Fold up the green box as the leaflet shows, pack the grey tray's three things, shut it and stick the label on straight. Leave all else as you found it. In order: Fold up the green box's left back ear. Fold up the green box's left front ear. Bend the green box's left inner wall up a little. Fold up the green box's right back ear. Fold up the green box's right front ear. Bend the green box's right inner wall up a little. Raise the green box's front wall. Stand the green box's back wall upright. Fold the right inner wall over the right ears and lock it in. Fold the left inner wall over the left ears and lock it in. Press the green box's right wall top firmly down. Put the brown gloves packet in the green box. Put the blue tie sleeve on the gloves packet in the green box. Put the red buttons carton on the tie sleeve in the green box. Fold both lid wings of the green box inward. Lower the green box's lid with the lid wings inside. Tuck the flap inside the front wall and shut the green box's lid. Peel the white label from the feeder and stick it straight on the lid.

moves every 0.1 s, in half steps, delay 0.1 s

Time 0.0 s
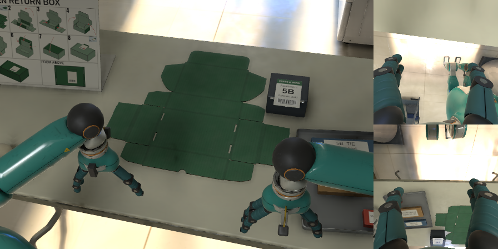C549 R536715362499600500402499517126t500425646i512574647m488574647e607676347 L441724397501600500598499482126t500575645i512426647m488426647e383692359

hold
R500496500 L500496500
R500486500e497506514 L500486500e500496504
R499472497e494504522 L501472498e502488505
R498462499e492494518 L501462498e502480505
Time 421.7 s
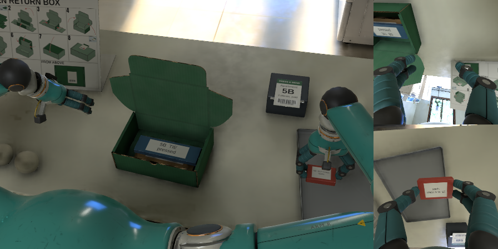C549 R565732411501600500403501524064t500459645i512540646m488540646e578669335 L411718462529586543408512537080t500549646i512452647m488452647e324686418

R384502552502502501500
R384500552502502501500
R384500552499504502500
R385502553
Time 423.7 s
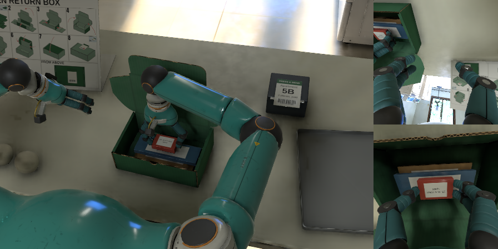C549 R470750452499600500405500532064t500459645i512540646m488540646e530696407 L411718462529586543408512537080t500549646i512452647m488452647e324686418

R501516498
hold
hold
hold
R499502502t500527494i500479497m500478496
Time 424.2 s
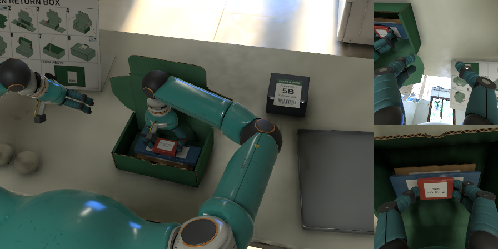C549 R470753452499600500405499532064t500459645i512540646m488540646e530698406 L411718462529586543408512537080t500549646i512452647m488452647e324686418

Rt500525495i500481498m500480497
R500502500t500508499i500494500m500493500
Rt500499500i500501500m500501500
Rt500497500i500503500m500503500
Rt500497500i500504500m500504500
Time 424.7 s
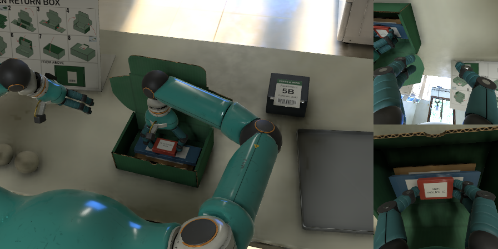C549 R470753452499600500405499532065t500458645i512541647m488541647e530698406 L411718462529586543408512537080t500549646i512452647m488452647e324686418

Rt500496500i500504500m500504500
Rt500492500i500508500m500508500
Ri500506500m500506500
hold
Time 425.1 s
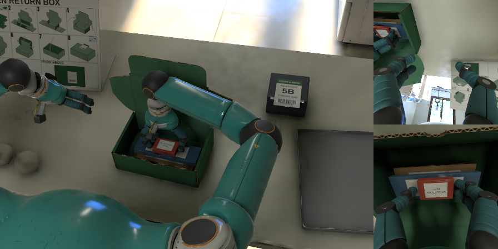C549 R470753452499600500405499532078t500452645i512547647m488547647e530698406 L411718462529586543408512537080t500549646i512452647m488452647e324686418

hold
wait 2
R500494500501500498500 L500494500
R499476502e493492496 L500478500502500501500e503486499
R501458503e490482490 L500458500e502470497
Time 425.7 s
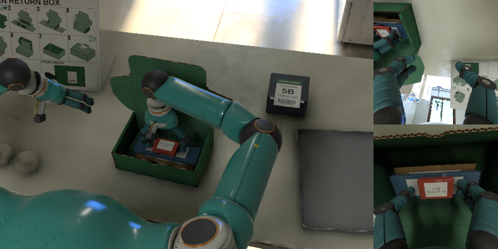C549 R470752452500600501405500532084t500449645i512550647m488550647e530698407 L411717462529586543408512537080t500549646i512452647m488452647e324686418

R501446503503500499500e487470486 L500446500503500499500e503460495
R500446500e487468486 L501446498e502460492
R500450500e486466485 L500450500e502460492
R500458500e485464482 L498460499500500500500e503462490
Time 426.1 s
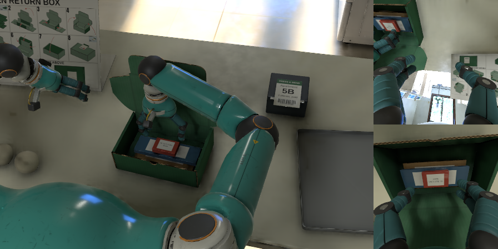C549 R470739453500600502405500532084t500449645i512550647m488550647e527692404 L411704462529585544408512537080t500549646i512452647m488452647e325678417

R498464499e483464481 L500464500e502464488
R501470498e481470478 L500468500e505466487
R499486497497500501500e476478473 L500484500497500501500e506474485
R499504497e480496479 L502504501e506490490
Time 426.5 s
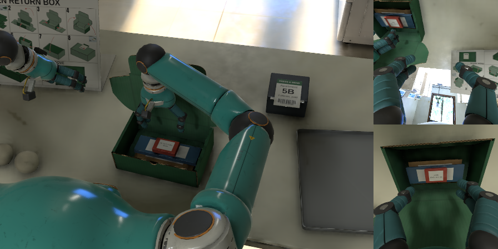C549 R470731452500600502405500532084t500449645i512550647m488550647e524684400 L411696462529585544408512537080t500549646i512452647m488452647e326669415

R499514497497500501500 L500512500497500501500
hold
hold
L500494500
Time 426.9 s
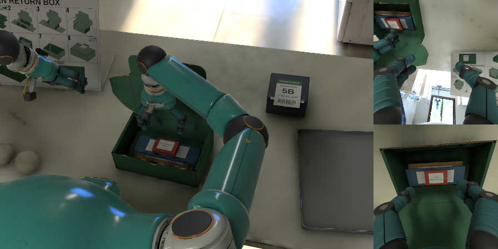C549 R470734452500600499405500532084t500449645i512550647m488550647e521684397 L411698462528586543408512537080t500549646i512452647m488452647e326669413

R501494498t500502500i500499500m500499500 L503498502
R518474489 L523506508504506500500
R537450479503500499500e547474490 L544512516509514500500
R550444476508496498500e565460482 L555516520512518502500
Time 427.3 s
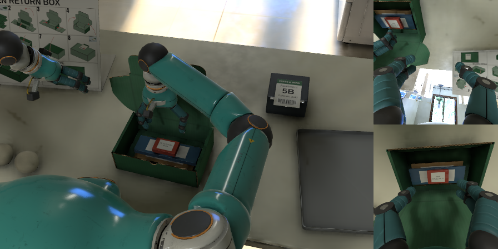C549 R472729450500600500405500532082t500450645i512549647m488549647e523683397 L415699463530585544409511540080t500549646i512452647m488452647e328669415

R555448480515492497500e569466475 L557516521512518502500
R558454487527486497500 L558516519513518501500
R561460493535482495500 L555518520512518500500
R564462497540480495500 L549516519511516501500
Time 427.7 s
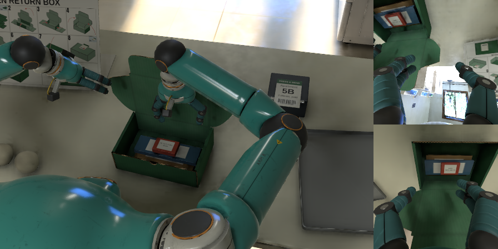C549 R485719447502599517403498524081t500451645i512549647m488549647e538677391 L428703468535581547416506553080t500549646i512452647m488452647e337675420

R565464498542478494500 L540516518509512500500
R564466497542478494500 L531518518507508499500
R559468497540480495500e565506424 L524520518504506500500
R549480502532484495500 L519524520502504501500
